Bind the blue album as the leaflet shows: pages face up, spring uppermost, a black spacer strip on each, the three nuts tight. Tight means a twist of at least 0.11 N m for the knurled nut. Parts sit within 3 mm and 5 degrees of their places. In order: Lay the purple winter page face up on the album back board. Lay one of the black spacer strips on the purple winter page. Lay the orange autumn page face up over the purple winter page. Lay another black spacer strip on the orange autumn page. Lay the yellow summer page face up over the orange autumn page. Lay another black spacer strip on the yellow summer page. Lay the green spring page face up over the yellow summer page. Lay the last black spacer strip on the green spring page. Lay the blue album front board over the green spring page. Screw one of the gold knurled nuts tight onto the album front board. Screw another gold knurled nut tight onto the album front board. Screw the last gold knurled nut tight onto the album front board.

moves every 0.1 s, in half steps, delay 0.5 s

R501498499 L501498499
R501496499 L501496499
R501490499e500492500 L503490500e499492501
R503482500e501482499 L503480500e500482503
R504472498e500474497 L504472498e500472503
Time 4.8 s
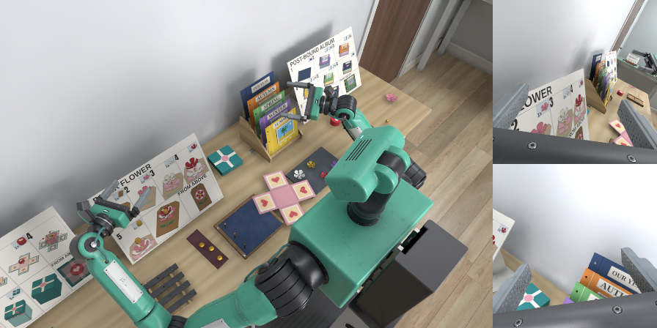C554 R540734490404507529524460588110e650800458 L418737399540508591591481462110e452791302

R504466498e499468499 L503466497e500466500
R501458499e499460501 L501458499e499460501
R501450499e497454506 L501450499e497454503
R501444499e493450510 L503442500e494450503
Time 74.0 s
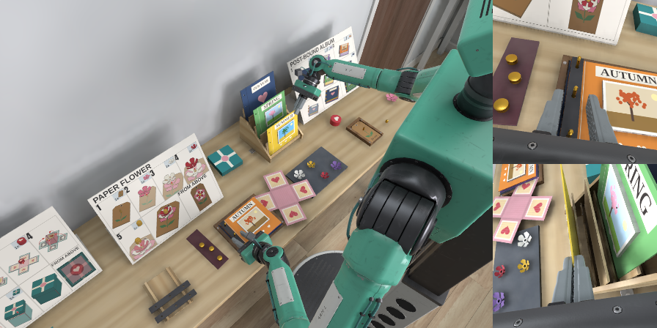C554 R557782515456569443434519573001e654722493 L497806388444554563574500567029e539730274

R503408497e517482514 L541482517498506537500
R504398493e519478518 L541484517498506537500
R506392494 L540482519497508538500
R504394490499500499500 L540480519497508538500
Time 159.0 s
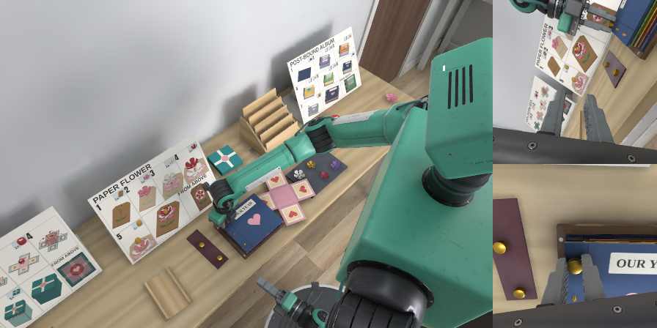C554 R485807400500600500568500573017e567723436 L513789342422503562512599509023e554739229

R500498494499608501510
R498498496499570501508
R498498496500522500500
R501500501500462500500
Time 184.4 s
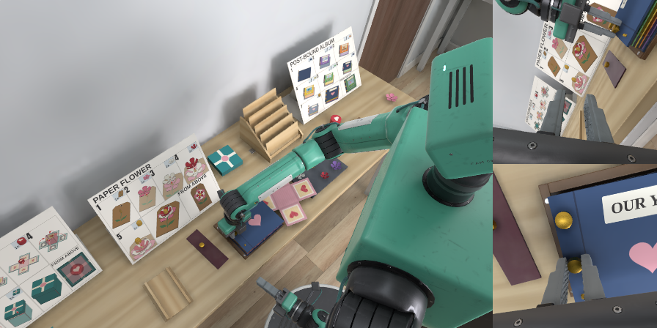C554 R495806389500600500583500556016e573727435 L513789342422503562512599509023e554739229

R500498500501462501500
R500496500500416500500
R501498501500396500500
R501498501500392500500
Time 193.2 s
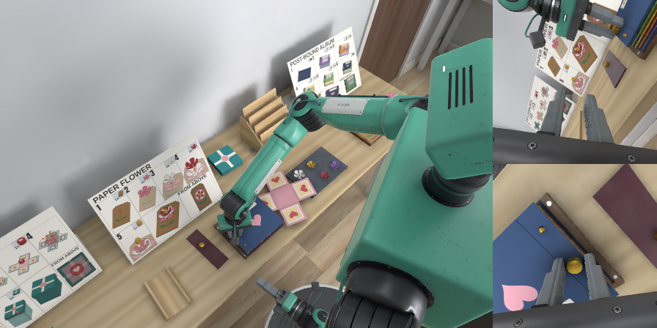C554 R495806389500600500405500470024e554704445 L513789342422503562512599509023e554739229

R501498499500392500500
R501498501501392499500
R501498501501400499500
R503498500500436497500
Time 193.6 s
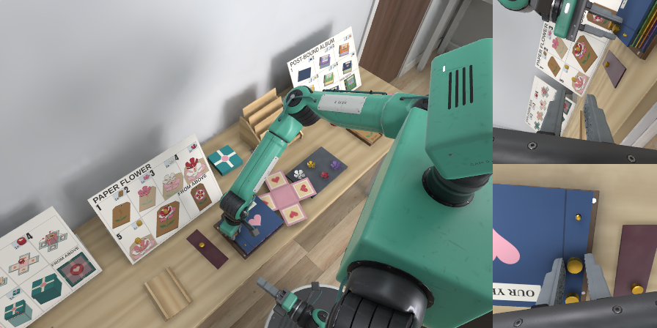C554 R495806389500600500454500411024e548698445 L513788342422503562512599509023e554739229

R503498500500476500500
R501498499500496500500
hold
hold
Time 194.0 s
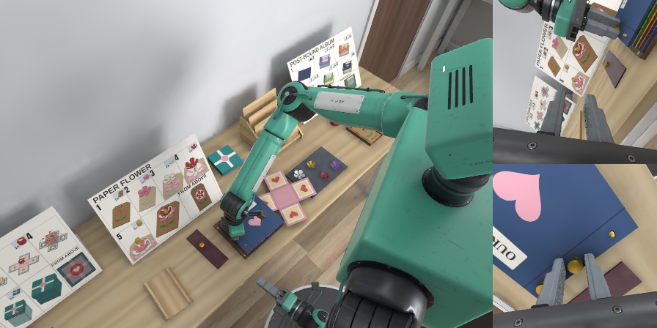C554 R495807389499600500529500404024e543693444 L513789342422503562512599509023e554739229

R501498499500500500476
R503498497500508500500
R503498497499546501500
R503498497500588503500
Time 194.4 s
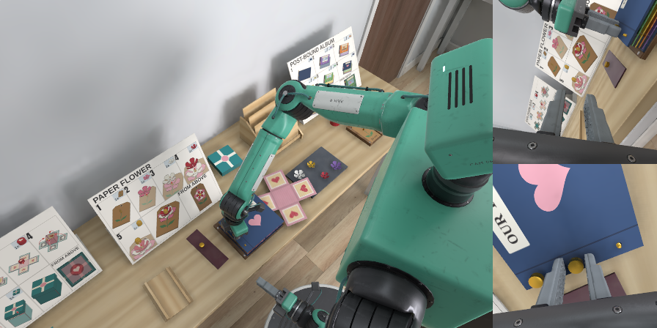C554 R495806389500600500547500412024e542691443 L513788342422503562512599509023e554739229

R503498500501612501500
R503498500499616501500
R501498499499618501500
R503498497499616501500
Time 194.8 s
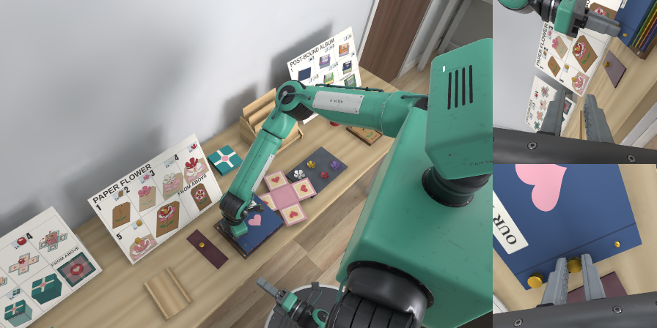C554 R495806388500600500542500409017e542691443 L513789342422503562512599509023e554739229

R503500497500618503500
R503500497500618503500
R503500497499616501500
R501500496499614501500
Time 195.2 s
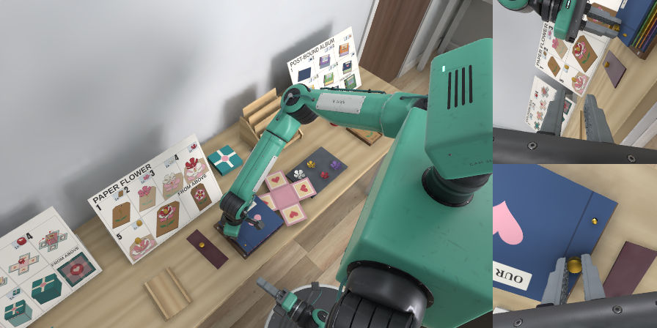C554 R495806388500600500466500406017e546696445 L513788342422503562512599509023e554739229

R501500496499616501500
R501500496500618503500
R501500496500616503500
R501500496500616503500
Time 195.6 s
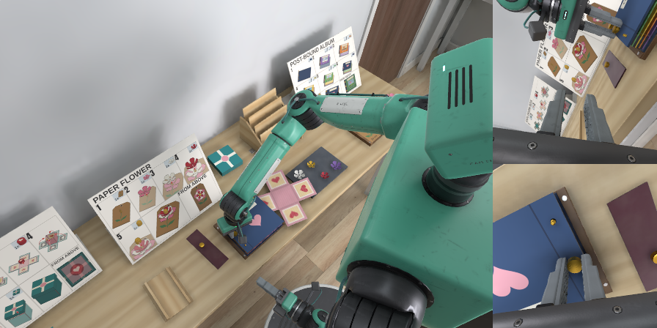C554 R495806389500600501407500463017e552703445 L513789342422503562512599509023e554739229

R500500497499616504500
R498500496499616504500
R498500496500614503500
R498500496499616501500
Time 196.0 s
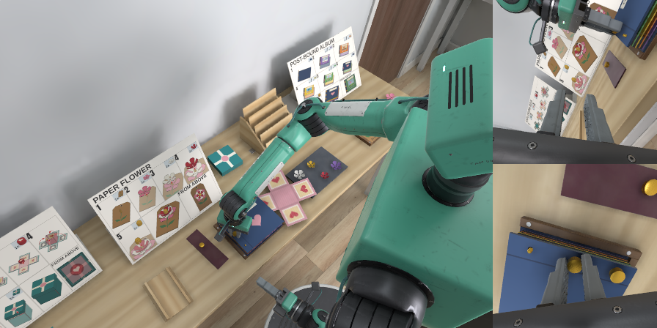C554 R495806389500600501410500544017e558709444 L513789342422503562512599509023e554739229

R498500496500616503500
R498500496500616503500
R498500496500616503500
R498500496499618501500
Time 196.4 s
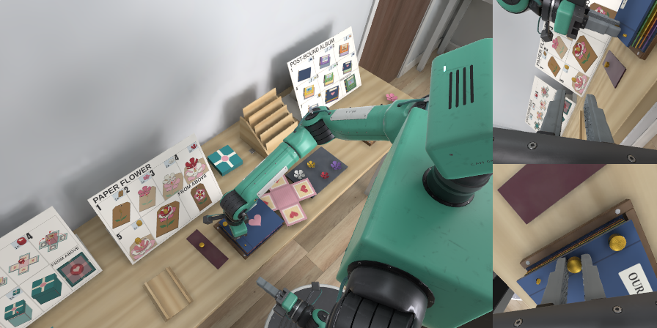C554 R495806389500600500463500593017e564717442 L514788342422503562512599509023e554739229

R498500496499616501500
R500500494500616503500
R500500494500616503500
R500500494500610503510
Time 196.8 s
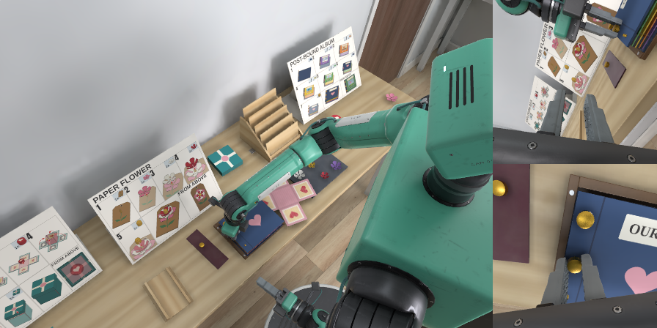C554 R495806389500600500553500585017e570724437 L513789342422503562512599509023e554739229

R500500494499570501508
R501500496499520501500
R500498500499462501500
R501498501500418500500
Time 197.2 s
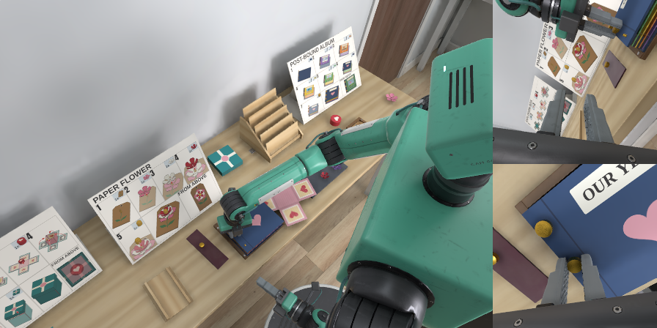C554 R495806389500600501599500517017e576731431 L513789342422503562512599509023e554739229

R501498501500396500500
R501500501500390500500
R503498500500390500500
R503498500501392499500
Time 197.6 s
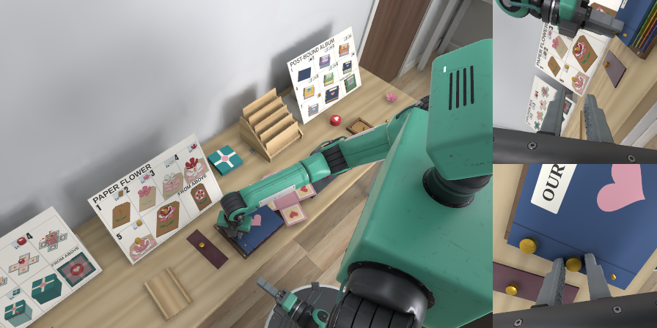C554 R495807388500600500598500480025e579736425 L513788342422503562512599509023e554739229

R503498500500394497500
R501498499499394499500e467462526
R500498500499392499500
R501498501500392500500
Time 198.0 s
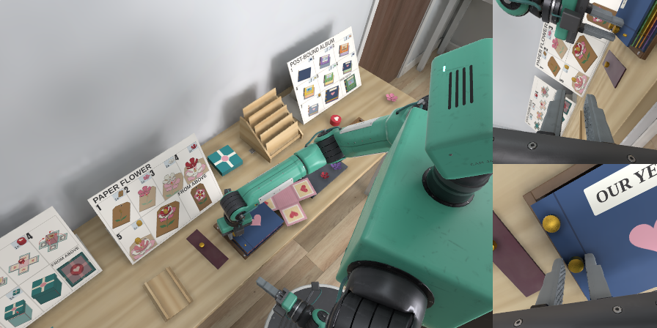C554 R495807388499600500586501551025e575730432 L513789342422503562512599509023e554739229

R503498500500392500500
R503498500499394499500
R503498500500392497500
R501498501501394499500
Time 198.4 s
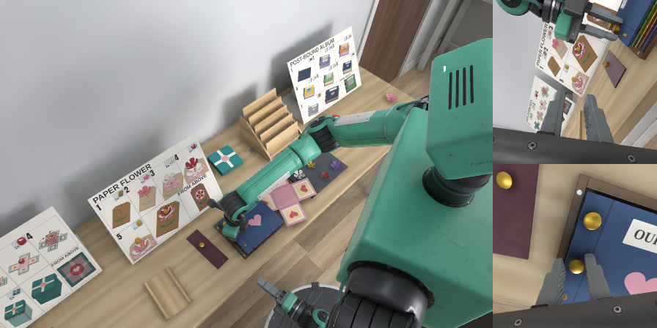C554 R495807388500600500525500597025e569723438 L513788342422503562512599509023e554739229

R500498500500392500500
R501498499499392499500
R501498499499392499500
R501496499500392500500
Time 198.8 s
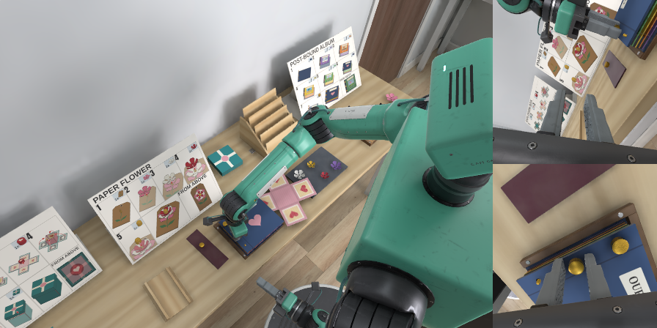C554 R495807388500600500450500587025e563716442 L513788342422503562512599509023e554739229

R500496500500392500500
R503498500501392499500
R503498500500392497500
R503498500500392497500
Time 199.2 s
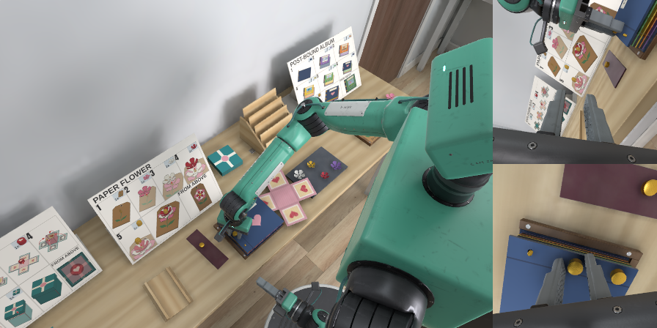C554 R495807388500600500404500527025e557709444 L513789342422503562512599509023e554739229

R500498500500392500500
R501498499500392500500
R503498500501392499500
R501498501501392499500
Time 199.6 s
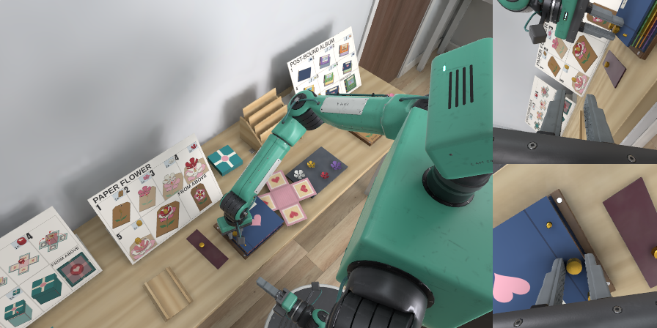C554 R495807388499600500413500452025e552703445 L513789342422503562512599509023e554739229

R501498499500392497500
R500498500500400497500
R501498501500436500500
R503498500500474500500
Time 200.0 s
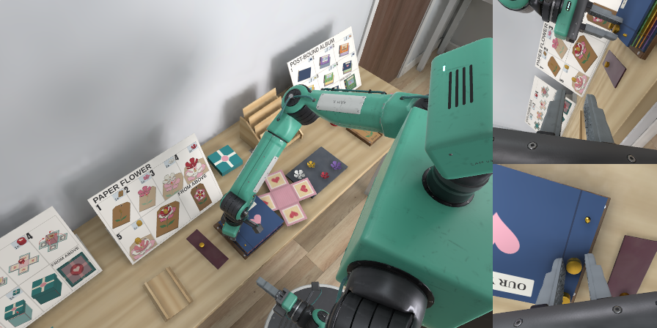C554 R495807388499600500472500404025e547697445 L513789342422503562512599509023e554739229

hold
hold
R501498499500502500475
hold
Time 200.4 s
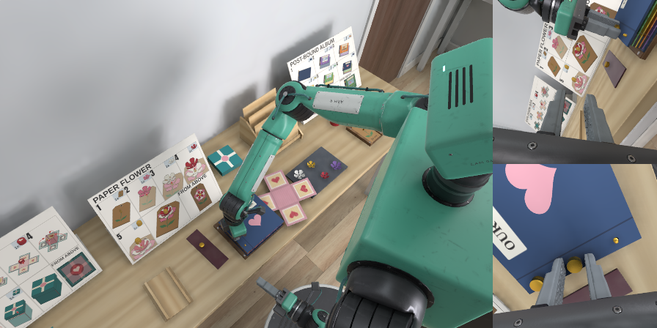C554 R495807388500600500543500410025e542691443 L513789342422503562512599509023e554739229

hold
hold
R501498499500508500500
R501498499499546501500
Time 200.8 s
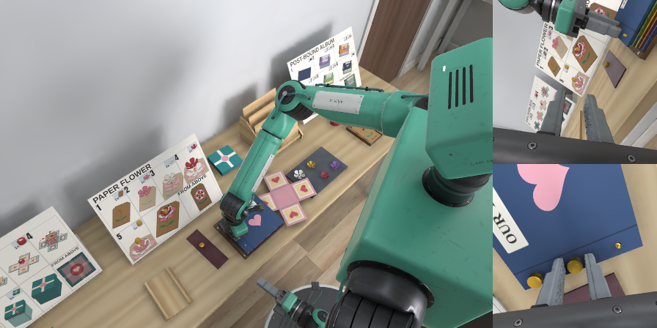C554 R495807388500600500547500412023e541691443 L513788342422503562512599509023e554739229

R501498499500588503500
R501498499500612503500
R501498499499616501500
R503498497499616501500
R503498497499616501500
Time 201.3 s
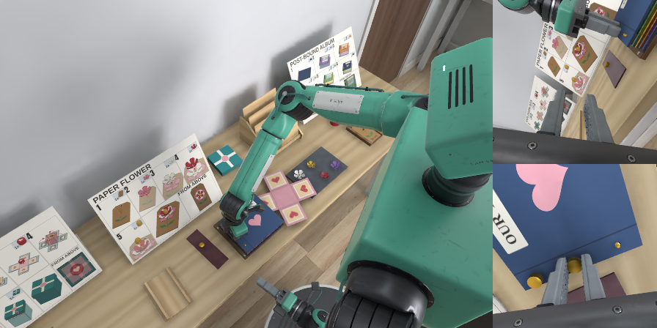C554 R495807388500600500546500411017e541691443 L513789342422503562512599509023e554739229

R503498497499618501500
R503498497499616501500
R503498497499616501500
R501498496500614503500
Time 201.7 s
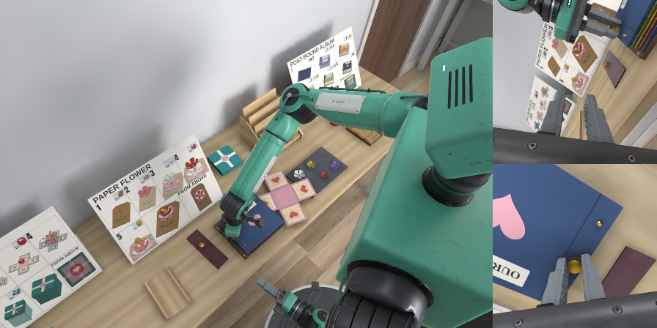C554 R495807388499600500485500401017e546696444 L513788342422503562512599509023e554739229

R500498497500616503500
R500498497499618501500e524530492
R500498497499616501500
R500500497500616503500
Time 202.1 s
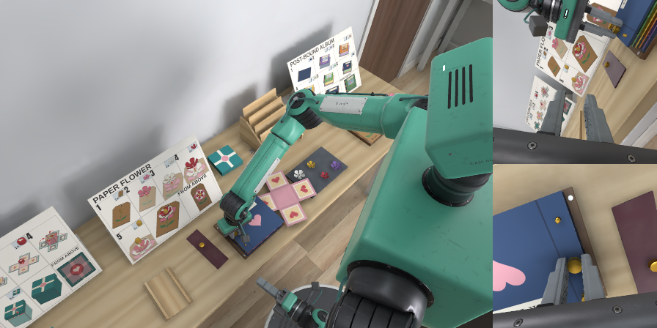C554 R495807388500600500411500454017e552702445 L513788342422503562512599509023e554739229

R500500497500616503500
R500500497500614503500
R500500497499616501500
R501500496499616501500
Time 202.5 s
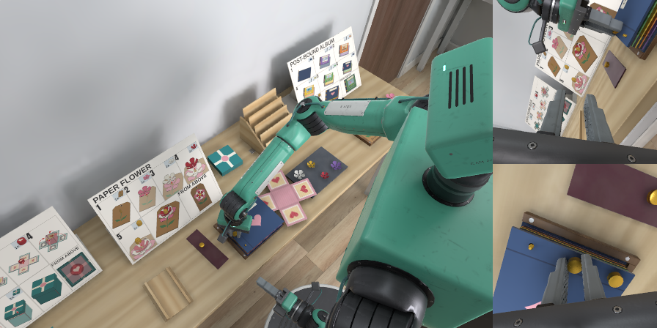C554 R495807389500600500403500524017e557709444 L514788342422503562512599509023e554739229

R501500496500616503500
R501500496500616503500
R501500496499616501500
R501500496499616501500
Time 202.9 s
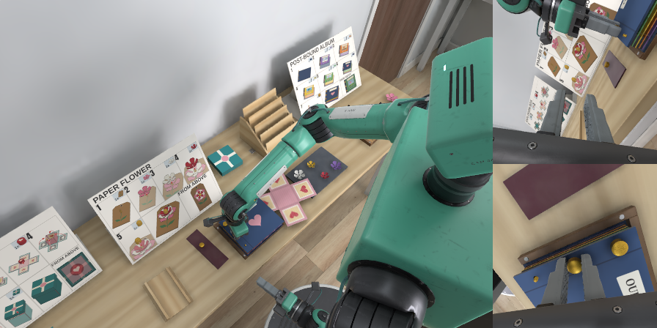C554 R495807389500600500463500593017e563716442 L514789342422503562512599509023e554739229

R500500494499616501500
R500500494499618501500
R500500494499616501500
R500500494499608501510
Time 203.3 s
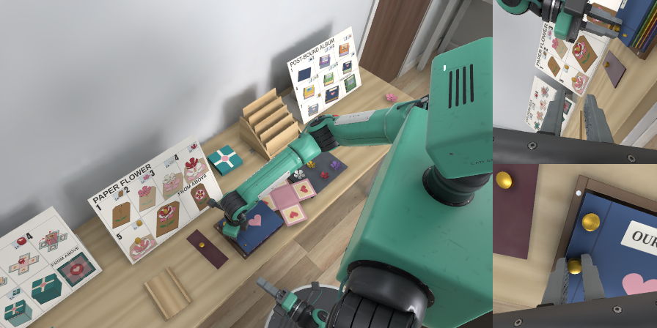C554 R495807389499600500544500590017e570723438 L513789342422503562512599509023e554739229

R500500494499570501508
R501500496500520500500
R503498500500462500500
R501498501500418500500
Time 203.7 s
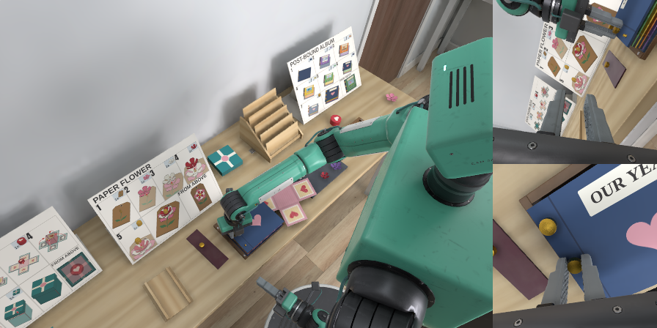C554 R495807389500600500593500537016e575730431 L513788342422503562512599509023e554739229

R501498501500396500500
R501498501500392500500
R503498500500392500500
R503498500501394499500
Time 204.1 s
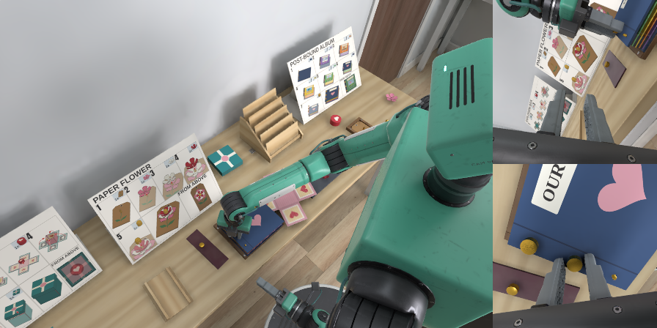C554 R495807388500600500597500477024e579735426 L513788342422503562512599509023e554739229

R501498499500394497500
R500498500499392499500
R501498501499392499500
R503498500500394500500
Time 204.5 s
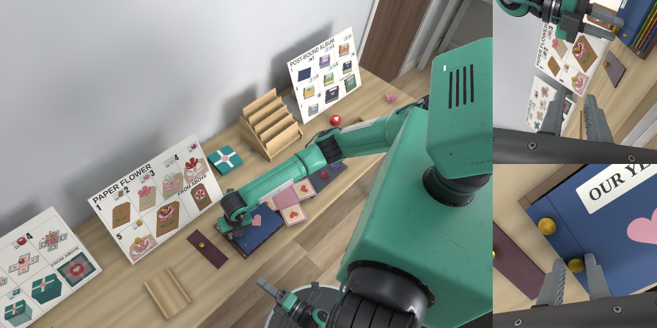C554 R495807388500600500594500534024e574729433 L513789342422503562512599509023e554739229

R503498500500392500500
R503498500499392499500
R501498501500392497500
R500498500501394499500
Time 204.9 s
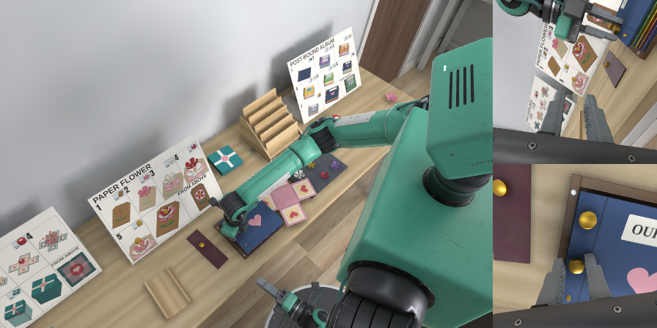C554 R495807388500600500534500594024e568722438 L513789342422503562512599509023e554739229

R500498500500392500500
R501498499499392499500
R503498500499392499500
R501498499500392500500
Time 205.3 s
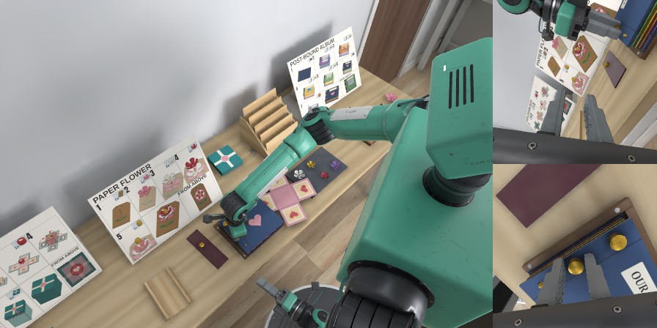C554 R495807388500600500459500591024e563716442 L513788342422503562512599509023e554739229

R501498501500392500500
R501498501501392499500
R503498500500392497500
R501498499500392497500e469466498
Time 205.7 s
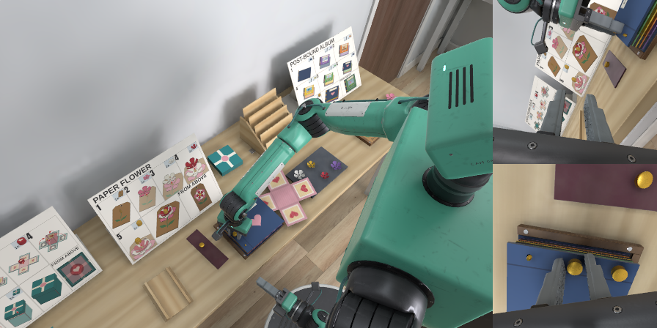C554 R495807388500600500407500536024e557709444 L513789342422503562512599509023e554739229

R500498500500392500500
R501498499500394500500
R503498500500392497500
R501498501501392499500
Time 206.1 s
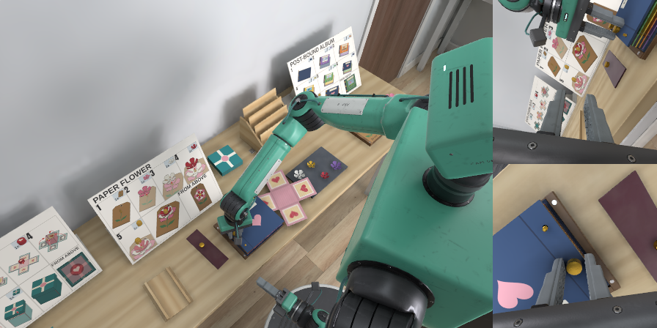C554 R495807388499600500405499470024e552703445 L513789342422503562512599509023e554739229

R500498500500392500500
R501498499499400499500
R503496500501436499500
R503498500500474500500
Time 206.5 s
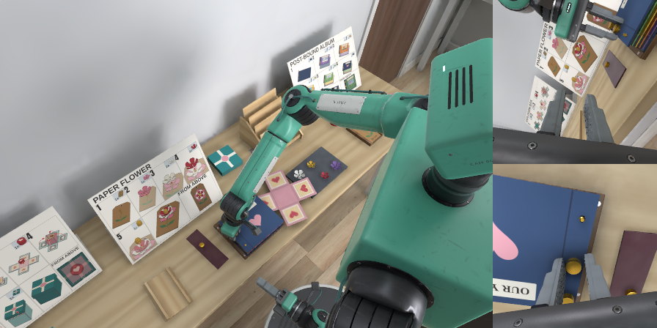C554 R495807388499600500454500411024e546696444 L513789342422503562512599509023e554739229

hold
hold
R501498499500502500476
hold
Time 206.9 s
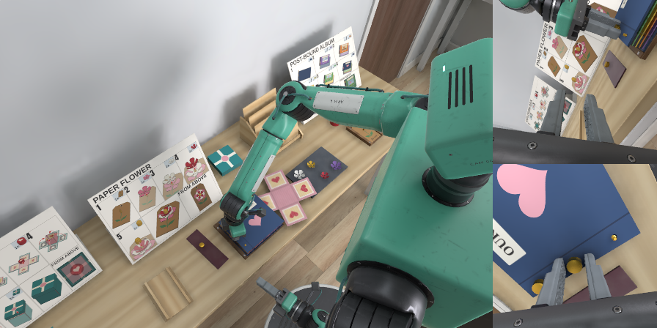C554 R495807388500600500537500407024e542691443 L513789342422503562512599509023e554739229

R503496500
hold
R503496500500508500500
R501496499500546500500
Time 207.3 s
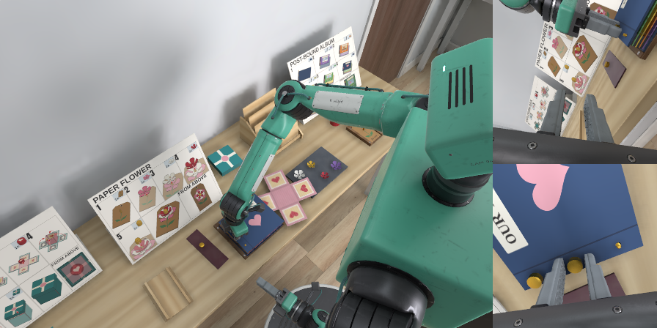C554 R495807388499600500547500412024e541690443 L513789342422503562512599509023e554739229

R501498499501588501500
R501498499501610501500
R503496500500614503500
R503498500499616501500
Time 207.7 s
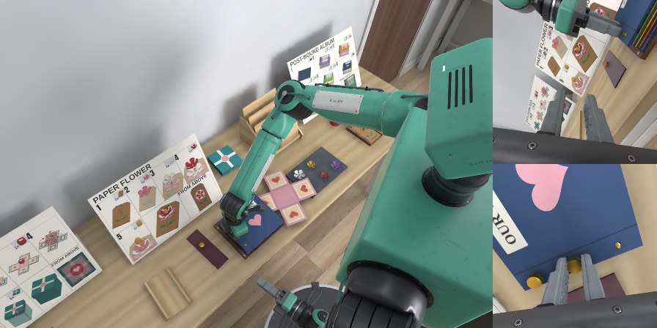C554 R495807388500600500547500412016e541690443 L513789342422503562512599509023e554739229

R501498499499616501500
R501498499500614503500
R501498499500616503500
R503498497500616503500
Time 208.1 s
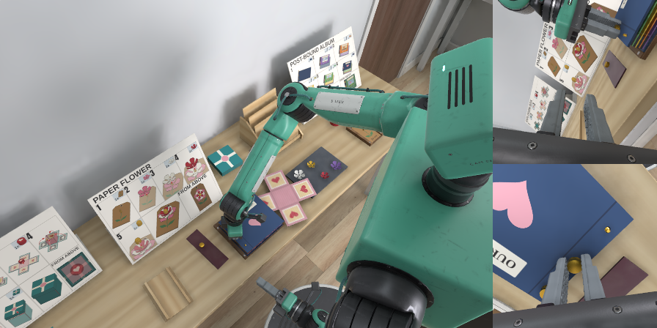C554 R495807388500600500497500400016e544694444 L513788342422503562512599509023e554739229

R503498497499616501500
R503498497499616501500
R500498497500616503500
R500498497500614503500
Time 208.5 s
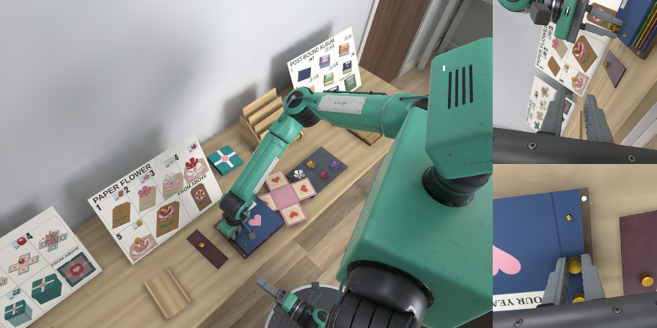C554 R495807388500600500431500428016e550700445 L513789342422503562512599509023e554739229

R500498497500616503500
R500498497500614503500
R500498497500614503500
R500498497500616503500
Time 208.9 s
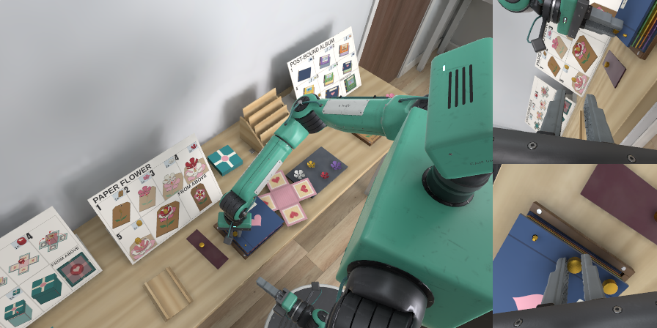C554 R495807389500600500401500513016e556707445 L513789342422503562512599509023e554739229

R500496497500616503500
R500496497500616503500
R500498497500616503500
R501498496500616503500
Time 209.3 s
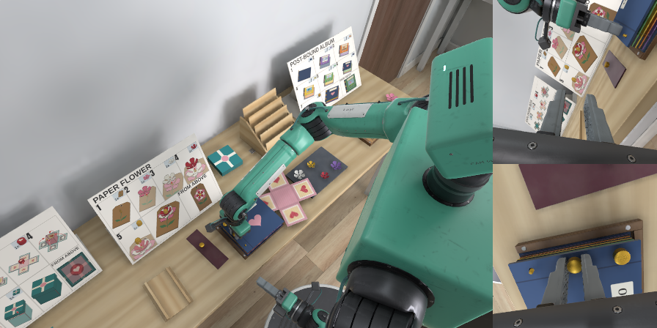C554 R495807389500600500443500582016e562714443 L514788342422503562512599509023e554739229

R501496496499616501500
R500498494499618501500
R500498494500616500500
R500498494500616503500
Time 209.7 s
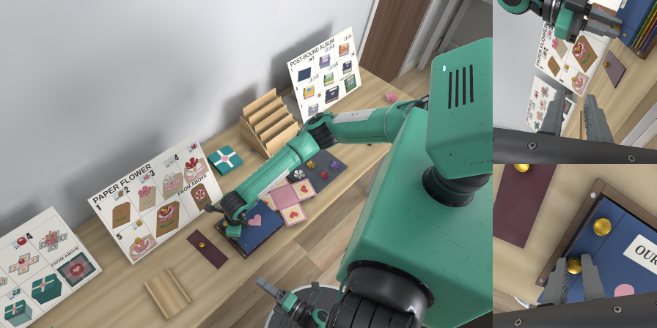C554 R495807389500600500511500599017e568721439 L513789342422503562512599509023e554739229

R498498496500616503500
R498498496500614503500
R500498497500608500500
R501498499500572500500
